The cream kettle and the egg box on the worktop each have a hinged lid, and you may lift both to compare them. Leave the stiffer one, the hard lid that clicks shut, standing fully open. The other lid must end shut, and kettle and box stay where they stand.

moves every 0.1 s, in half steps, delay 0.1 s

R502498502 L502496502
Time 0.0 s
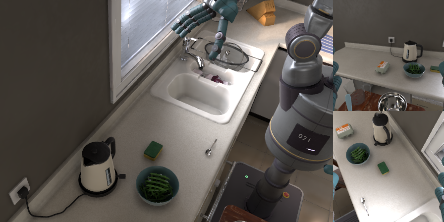C545 R556694553446573459443505582202t500381732i537616735m500616735r463616735e681558556 L663717382401506511512505599202t500620732i537383734m500383734r463383734e780609403

Ri500504499r500504499
Ri500517493r500517493
Ri500528487r500528487
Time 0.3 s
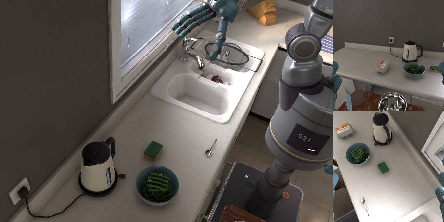C545 R556694553446573459443504582202t500381732i537619734m500616735r463619734e681558556 L664717382401506512512505599202t500620732i537383734m500383734r463383734e780609403

Ri500537478r500537478
Ri500527482r500527482
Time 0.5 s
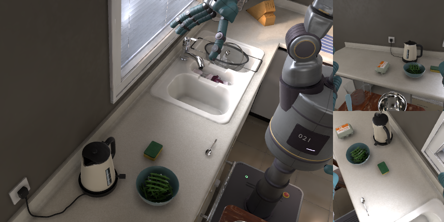C545 R556694553446573459443504582202t500381732i537638726m500616735r463638726e681558556 L664717382401506512512505599202t500620732i537383734m500383734r463383734e780609403

Ri500520485r500520485
Ri500511491r500511491
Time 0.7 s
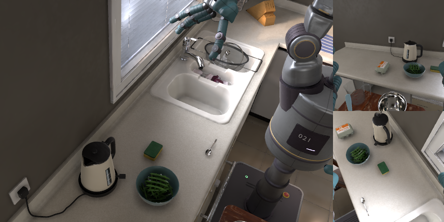C545 R556694553446573459443504582202t500381732i537656713m500616735r463656713e681558556 L664717382401506512512505599202t500620732i537383734m500383734r463383734e780609403

hold
Rt500501500
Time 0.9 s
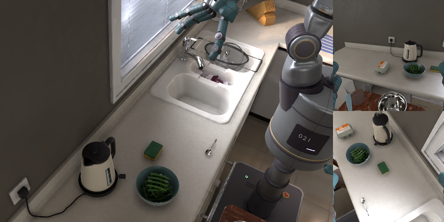C545 R556694553446573459443504582202t500380732i537663708m500616735r463663708e681558556 L664717382401506512512505599202t500620732i537383734m500383734r463383734e780609403

R496498502t500506500m500494500
R488502499500500498500t500512500m500489500
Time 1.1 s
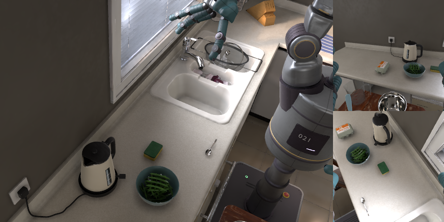C545 R556694553446573459443505582202t500381732i537664707m500616735r463664707e681558556 L664717382401506511512505599202t500620732i537383734m500383734r463383734e780609403

R473506490500498496500t500511500m500489500
R456512480501496494500t500510499m500489499
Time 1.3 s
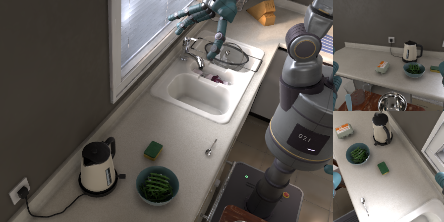C545 R555695552447574459443505582190t500389732i537664706m500608735r463664706e680558556 L664717382401506511512505599202t500620732i537383734m500383734r463383734e780609403

R442518471501496492500t500507499m500489499 L498498502
R435524462501496490500t500506500m500489500
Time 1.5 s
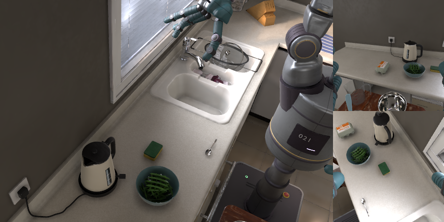C545 R550696550450576458442506581178t500394732i537664706m500601735r463664706e674558558 L664717382401506511512505599202t500620732i537383734m500383734r463383734e780609403

R434526454501496492500t500506500m500488500
R436526450501496494500t500507500m500487500
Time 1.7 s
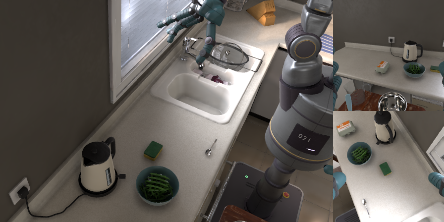C545 R543700545454578457441509580168t500398732i537664706m500594734r463664706e665558559 L663717382401507511512505599202t500620732i537383734m500383734r463383734e780609403

R442528447500500496500t500508500m500488500
R449530443500500496500t500508500m500488500
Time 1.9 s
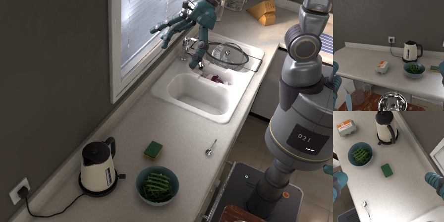C545 R536703540457580457440511579156t500402732i537664706m500586734r463664706e656559561 L663717382401507511512505599202t500620732i537383734m500383734r463383734e780609403

R455532440502502498500t500508500m500487500
R455534440504504498500t500509500m500488500
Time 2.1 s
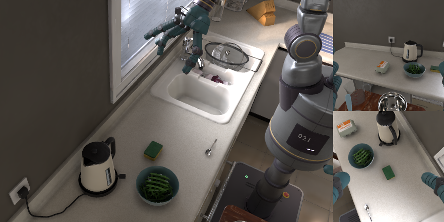C545 R531707534460581457440512579144t500406732i537664706m500579734r463664706e648560562 L663717382401507511512505599202t500620732i537383734m500383734r463383734e780609403

R459536438506508501500t500509500m500488500
R461536438506510501500t500510500m500488500
